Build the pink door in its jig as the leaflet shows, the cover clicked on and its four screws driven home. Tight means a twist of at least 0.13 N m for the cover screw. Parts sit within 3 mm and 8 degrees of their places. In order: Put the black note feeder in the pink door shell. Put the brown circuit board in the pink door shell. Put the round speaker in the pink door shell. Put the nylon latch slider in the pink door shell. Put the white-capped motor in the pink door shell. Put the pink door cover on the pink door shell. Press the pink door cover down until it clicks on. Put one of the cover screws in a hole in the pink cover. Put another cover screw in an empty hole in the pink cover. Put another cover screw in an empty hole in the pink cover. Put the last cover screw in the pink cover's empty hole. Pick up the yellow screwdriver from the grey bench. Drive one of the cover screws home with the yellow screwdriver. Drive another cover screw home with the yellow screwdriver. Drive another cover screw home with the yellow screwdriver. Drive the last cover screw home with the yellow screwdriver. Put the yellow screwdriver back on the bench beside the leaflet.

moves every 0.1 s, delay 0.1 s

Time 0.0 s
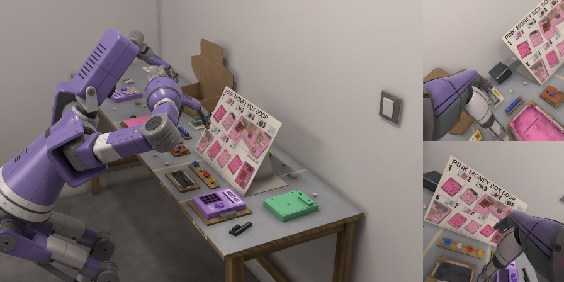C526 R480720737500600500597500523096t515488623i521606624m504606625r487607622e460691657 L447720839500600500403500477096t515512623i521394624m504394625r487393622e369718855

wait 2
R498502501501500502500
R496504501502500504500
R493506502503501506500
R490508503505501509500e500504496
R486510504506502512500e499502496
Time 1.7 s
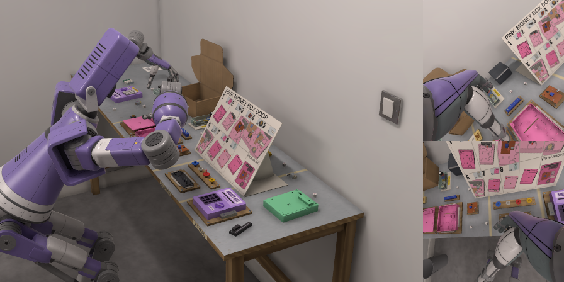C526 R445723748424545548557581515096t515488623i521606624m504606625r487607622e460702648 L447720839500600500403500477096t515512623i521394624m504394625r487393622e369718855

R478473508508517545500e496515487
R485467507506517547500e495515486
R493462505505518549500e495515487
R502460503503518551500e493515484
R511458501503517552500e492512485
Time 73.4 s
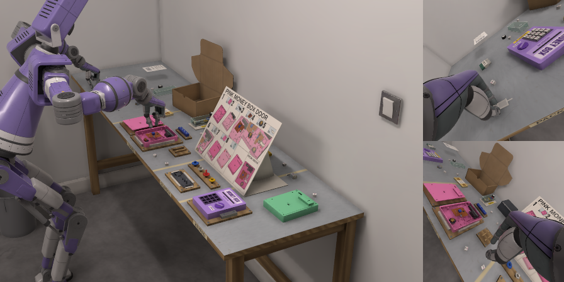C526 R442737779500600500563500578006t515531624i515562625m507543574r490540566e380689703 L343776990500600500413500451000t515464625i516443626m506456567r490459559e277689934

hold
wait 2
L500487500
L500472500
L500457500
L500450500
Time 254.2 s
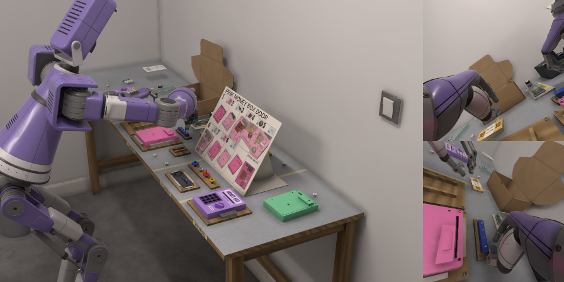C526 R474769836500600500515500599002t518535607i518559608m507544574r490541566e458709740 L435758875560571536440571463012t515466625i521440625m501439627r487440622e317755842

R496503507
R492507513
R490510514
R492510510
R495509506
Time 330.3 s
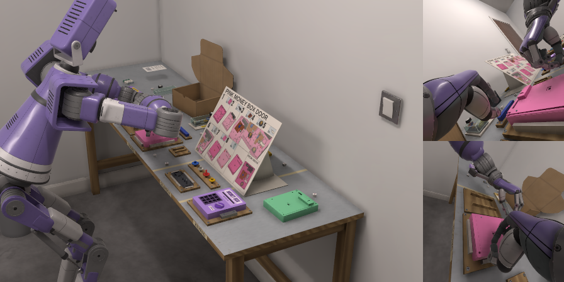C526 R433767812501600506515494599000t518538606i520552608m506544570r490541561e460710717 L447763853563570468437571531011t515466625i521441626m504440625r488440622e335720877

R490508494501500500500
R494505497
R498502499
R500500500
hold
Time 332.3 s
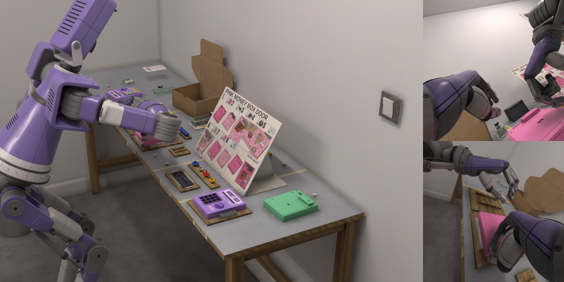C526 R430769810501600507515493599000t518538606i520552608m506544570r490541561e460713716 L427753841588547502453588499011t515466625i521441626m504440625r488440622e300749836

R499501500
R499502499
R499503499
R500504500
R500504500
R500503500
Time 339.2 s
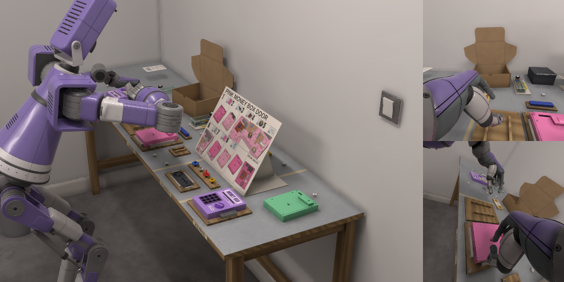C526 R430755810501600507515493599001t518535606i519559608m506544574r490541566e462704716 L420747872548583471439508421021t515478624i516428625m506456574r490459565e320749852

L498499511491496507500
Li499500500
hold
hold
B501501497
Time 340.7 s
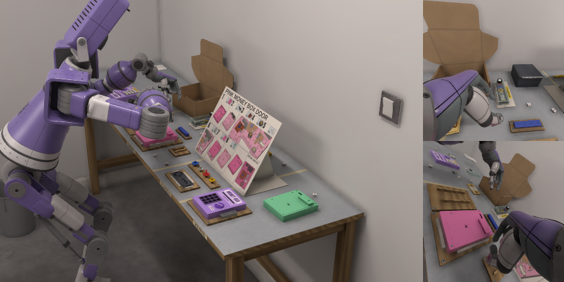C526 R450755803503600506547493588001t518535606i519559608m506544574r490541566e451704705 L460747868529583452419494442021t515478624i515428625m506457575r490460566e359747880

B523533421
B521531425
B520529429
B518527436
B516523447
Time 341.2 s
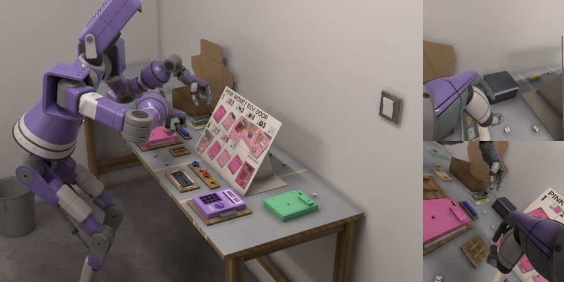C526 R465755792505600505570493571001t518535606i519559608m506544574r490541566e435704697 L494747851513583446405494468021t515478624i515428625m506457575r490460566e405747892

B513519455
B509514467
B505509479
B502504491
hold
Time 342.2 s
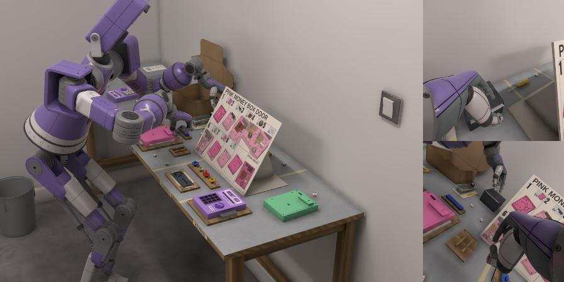C526 R469755787505600505578493562001t518535606i519559608m506544574r490541566e430704695 L513748840507583444403494479021t515478624i515428625m506457575r490460566e428746891

L536505488500499499500
L535506488
L531508487
L525509487
L521511486
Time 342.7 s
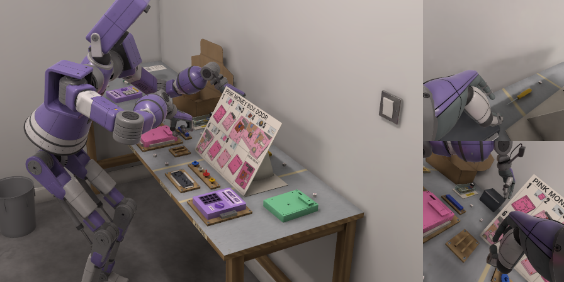C526 R469755787505600505578493562001t518535606i519559608m506544574r490541566e430704696 L530752833508583445403494478021t515478624i515428625m506457575r490460566e441745882

L518512486
L516513486
L514514485
L512514485
L511514485
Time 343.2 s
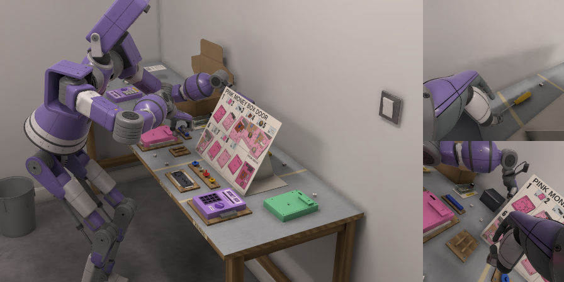C526 R469755787505600505578493562001t518535606i519559608m506544574r490541566e430704696 L538758826508583444403494478021t515478624i515428625m506457575r490460566e445746875

L509514485
L508514485
L507512485
L507511485
L506511485
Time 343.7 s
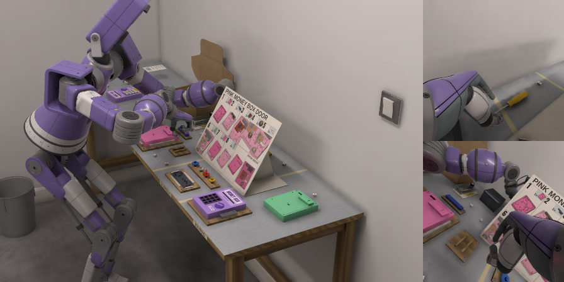C526 R469755787505600505578493562001t518535606i519559608m506544574r490541566e430704696 L543766817508583444403494478021t515478624i515428625m506457575r490460566e449748867

L506510487
L505509488
L505508489
L503505494
hold
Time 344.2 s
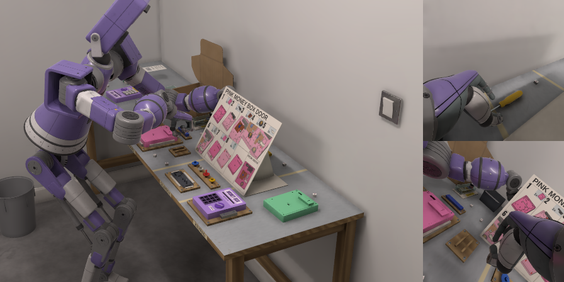C526 R469755787505600505578493562001t518535606i519559608m506544574r490541566e430704695 L546770811508583445403495478021t515478624i515428625m506457575r490460566e450748862

hold
hold
L504504496500498499500
L507507493500496499500
L508509491501495499500
L507509491501495499500
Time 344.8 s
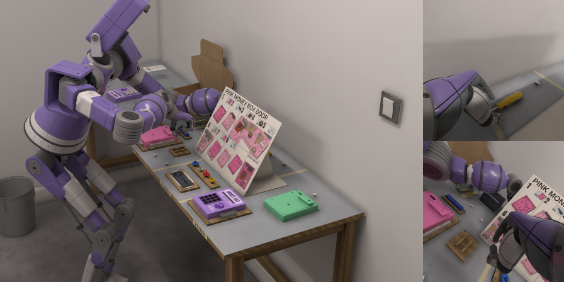C526 R469755787505600505578493562001t518535606i519559608m506544574r490541566e430704695 L548773809512583445404496473021t515478624i515428625m506457575r490460566e451749858

L506507491
L506506493
L505506494
L503506496
L502504498
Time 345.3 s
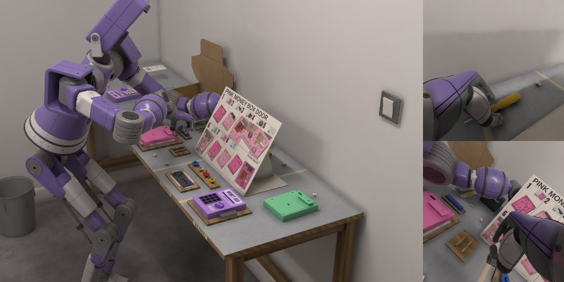C526 R469755787505600505578493562001t518535606i519559608m506544574r490541566e430704695 L551776806513583446404496471021t515478624i515428625m506457575r490460566e452749854

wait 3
L500501500
hold
hold
L499501500t499497500i500503500
Lt499495500i500505500
L500501500t500495500i500506500
Lt500495500i500506500
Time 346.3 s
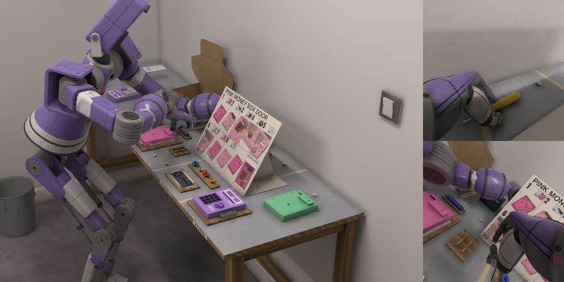C526 R469755787505600505578493562001t518535606i519559608m506544574r490541566e430704695 L551777805514583446404497471017t515475624i515430626m506457575r490460566e452749854

Lt500495500i500506500
Lt500496500i500506500
Lt500496500i500506500
Lt500496500i501507500
Lt500495500i501507500
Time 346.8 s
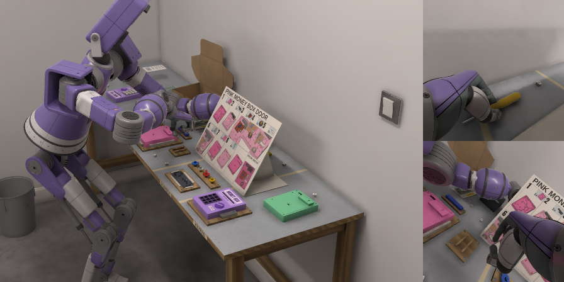C526 R469755787505600505578493562001t518535606i519559608m506544574r490541566e430704695 L551777805514583446404497471006t515468625i515438626m506457575r490460566e452749854

Lt500495500i501507500
Lt500497499i500505498m500500499
Lt501492497i501510496m500500498r500500498
Lt501486495i502514494m500500497r500500497
Lt502489497i502509497m500500497r500500497
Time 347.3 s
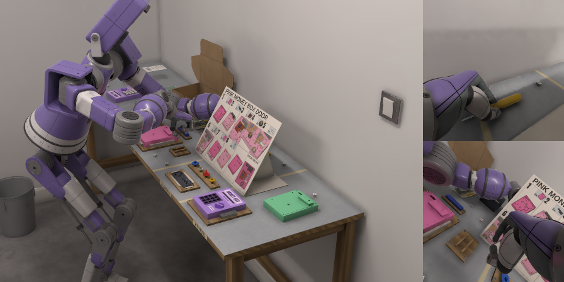C526 R469755787505600505578493562001t518535606i519559608m506544574r490541566e430704695 L551777805513583446404497471002t515467625i516443626m506456574r490460565e452749854

Lt501493498i501505498m500500497r500500497
Lm500500497r500500497
Lm500500497r500500497
Lm500500497
Lm500500497r500499498
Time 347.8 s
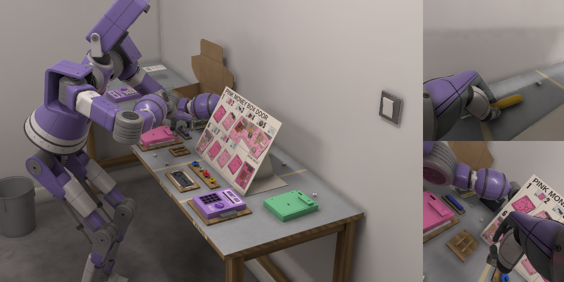C526 R469755787505600505578493562001t518535606i519559608m506544574r490541566e430704695 L551777805513583446404496471002t515466624i516443625m506456568r490460560e452749854

L500499500
L498496502499500501500
L497492504499501502500
L494490507498502503500
L493490508498503504500
L495495505498502503500
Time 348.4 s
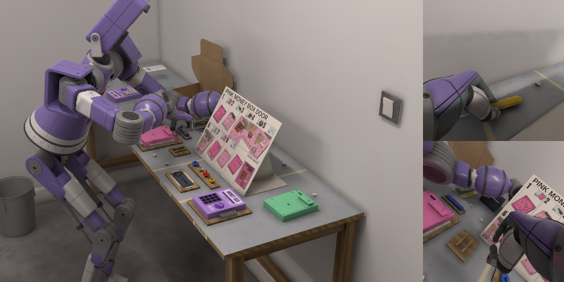C526 R469755787505600505578493562001t518535606i519559608m506544574r490541566e430704695 L549774807510582444404493473002t515466624i516443625m506456566r490459558e452748857

L499498502499501501500
L499500500
hold
L500500500
Lt502492498i501507498m500500499r500499500
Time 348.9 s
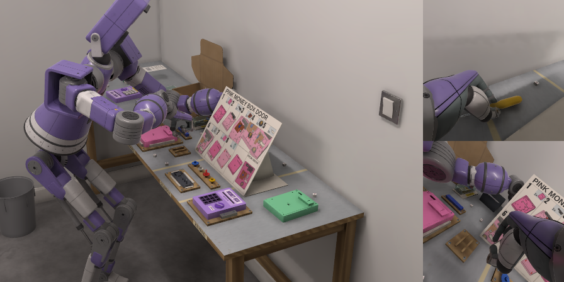C526 R469755787505600505578493562001t518535606i519559608m506544574r490541566e430704695 L548773808507582443404491474002t515466624i516443625m506456566r490459558e452748857

Lt503488496i502511496m500499498r500499499
Lt503487496i502512496r500499498
Li502513496m500499498
Lr500499499
hold
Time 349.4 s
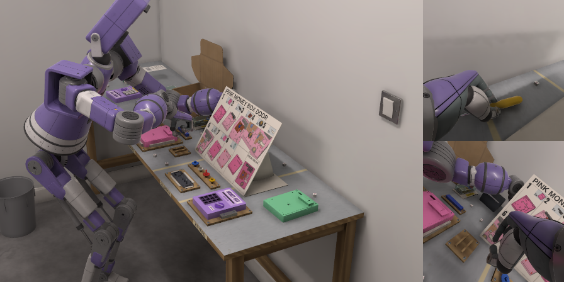C526 R469755787505600505578493562001t518535606i519559608m506544574r490541566e430704695 L548773808507582443404491474002t515465624i517443626m506455564r490458557e452748857

hold
L497493504499501501500
L494486509498502503500
L493482512498502504500
L493482512499502503500
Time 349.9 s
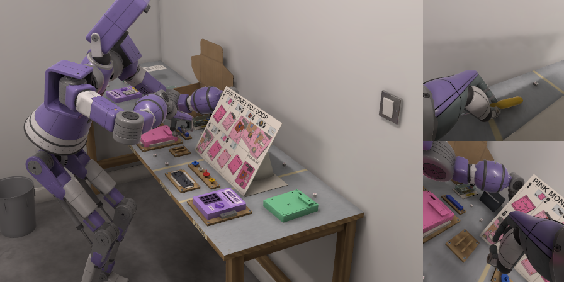C526 R469755787505600505578493562001t518535606i519559608m506544574r490541566e430704695 L546769810504581441404488476002t515465624i517443626m506455564r490457556e453747860

L494480510499502502500
L495480509
L496479509
L495480510
L494481513
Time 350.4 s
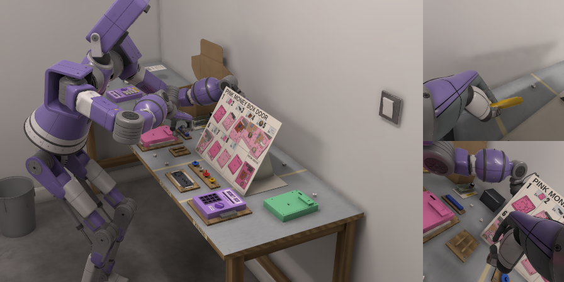C526 R469755787505600505578493562001t518535606i519559608m506544574r490541566e430704695 L544760815501580440404485478002t515465624i517443626m506455564r490457556e453745864

L492483516
L488485521
L484488524
L481490526
L478491527
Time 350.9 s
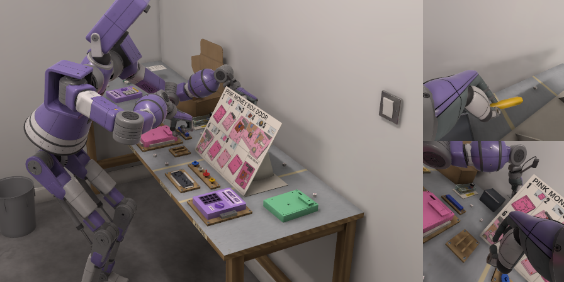C526 R469755787505600505578493562001t518535606i519559608m506544574r490541566e430704695 L537750826501580441404485478002t515465624i517443626m506455564r490457556e449744874

L474491529t504486495i502514494m500500499r500500499
L469491530t504483494i502517493
L464492525t504480493i503519492
L460493518t504478491i504521491
L457494511t504475490i504524489
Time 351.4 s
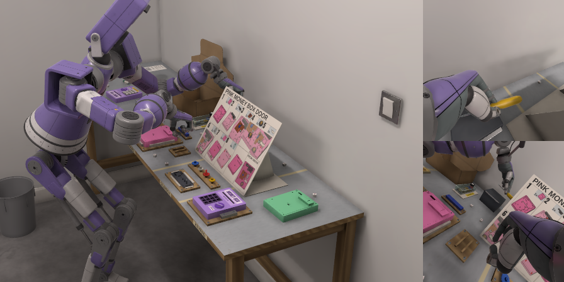C526 R469755787505600505578493562001t518535606i519559608m506544574r490541566e430704695 L523746839502580440404486478001t516465624i517443626m506455563r490457556e439744885

L458495505t505473488i504527487
L465496503i505526487
L475497501
L487499500
L495500500t503481493i503520492
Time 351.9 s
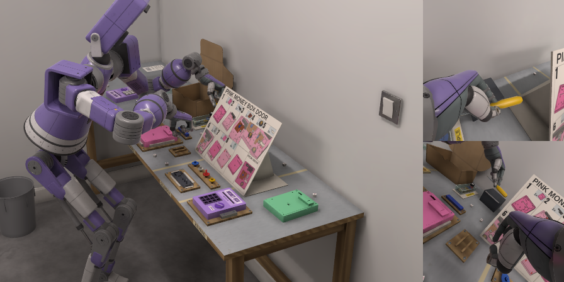C526 R469755787505600505578493562001t518535606i519559608m506544574r490541566e430704695 L503743842502580441404486478000t516464624i517443626m506455563r490457556e424747891

Lt502489496i501512495
hold
hold
B497500506
B492501516
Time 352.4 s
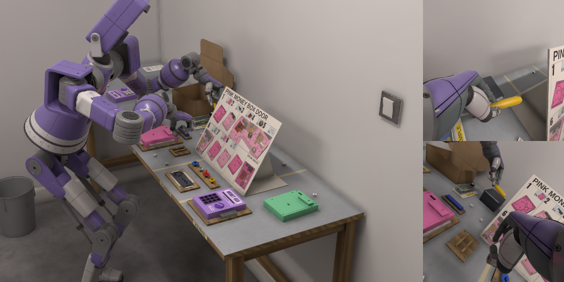C526 R469755787505600505578493562001t518535606i519559608m506544574r490541566e430704696 L503744843501580441404485478001t516465624i516443625m506455563r490457556e423747892

B486501529
B480500541
B475500552
B471500561
B467500567
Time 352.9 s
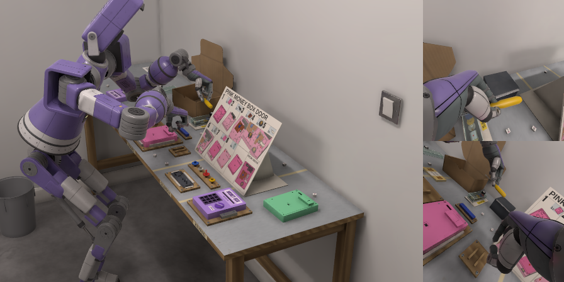C526 R463755801505600505570493571001t518535606i519559608m506544574r490541566e434704706 L489744860508580441407485467001t516465624i516443625m506455563r490457556e405747899

B464500574
B463500576
B462500578
B462499579
B463499577
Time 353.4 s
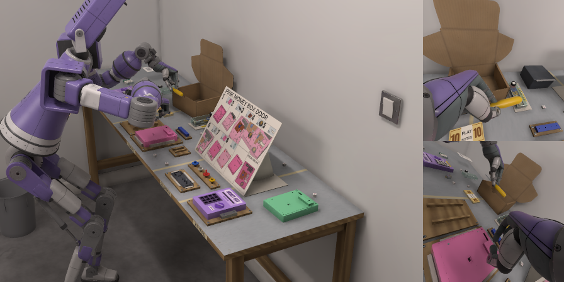C526 R438755833503600506546493589001t518535606i519559608m506544574r490541566e439704736 L446744898525580446421485441001t516465624i516443625m506455563r490457556e348747910

B466499571
B469500565
B472500558
B476501551
B481501539
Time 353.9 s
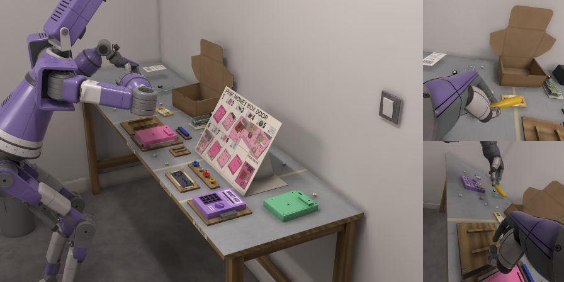C526 R413755851502600507524493597001t518535606i519559608m506544574r490541566e437704754 L406744916537580453436485424001t516465624i516443625m506455563r490457556e314747907

Lt501488497 B487500528
B493500515
hold
hold
hold
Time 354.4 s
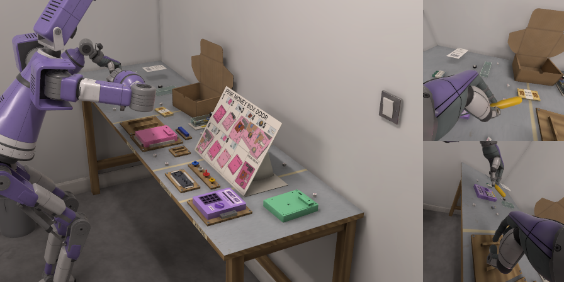C526 R403755856501600507516493599001t518535606i519559608m506544574r490541566e435704762 L390744920541580457443485419002t515465624i516443625m506455563r490457556e299747903

hold
hold
Rt502501501i499502501m500500501
Rt521511502i498515509m499500513r500499505
Rt539527496i497545511m497522542r499504528
